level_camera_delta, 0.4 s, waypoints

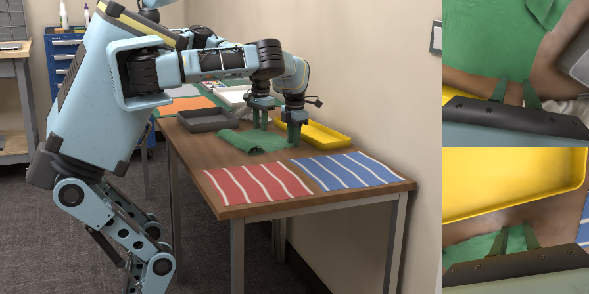R 246 588 1689, 0 100 0, 38 0 -92, 32. L 143 588 1869, 1 100 0, -60 0 80, 32. Base. Camera 1381, 0 34 94, 100 1 0

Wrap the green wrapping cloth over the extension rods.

R500504502499500501496 L500504498499499499493 B500500500
